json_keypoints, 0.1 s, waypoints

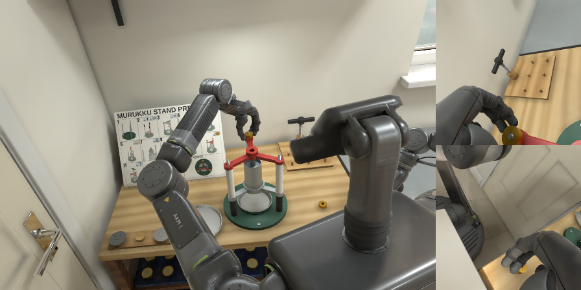R 262 -337 58, 0 0 -100, -18 98 0, 44, tips 15 17 124, 23 76 125, 6 76 125, -10 40 66, -21 39 59. L 584 -47 244, 0 0 -100, -39 92 0, 29, tips 14 -25 124, 24 -68 126, 6 -70 125, -9 -40 60, -21 -39 55. Base. Camera -173 287 794, 78 -23 -58, -36 -93 -11
{"right": {"points": [262.2, -337.4, 177.8, 267.5, -368.4, 57.7, 256.2, -305.4, 58.0], "thumb": [15.0, 17.1, 124.0], "index": [23.5, 76.3, 125.3], "middle": [6.4, 75.8, 125.4], "ring": [-9.6, 40.3, 66.0], "little": [-21.2, 39.2, 59.4]}, "left": {"points": [583.9, -47.3, 364.5, 574.7, -24.6, 244.5, 593.8, -69.2, 244.4], "thumb": [13.9, -25.3, 123.9], "index": [24.4, -68.2, 125.6], "middle": [6.0, -69.5, 124.8], "ring": [-9.4, -39.8, 60.2], "little": [-21.2, -39.2, 54.5]}, "base": [0.0, 0.0, 0.000]}

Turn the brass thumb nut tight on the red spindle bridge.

{"right": {"points": [262.4, -338.7, 176.8, 267.7, -369.6, 56.7, 256.4, -306.5, 57.0], "thumb": [15.0, 16.7, 124.2], "index": [23.5, 75.8, 125.3], "middle": [6.3, 75.8, 125.3], "ring": [-9.7, 41.0, 65.1], "little": [-21.1, 38.9, 59.1]}, "left": {"points": [583.7, -48.4, 365.0, 568.1, -28.9, 244.9, 599.4, -67.9, 245.0], "thumb": [14.0, -25.0, 123.9], "middle": [6.0, -69.1, 124.8], "ring": [-9.4, -39.9, 60.2], "little": [-20.6, -39.1, 53.9]}, "base": [-0.2, -0.7, 0.000]}
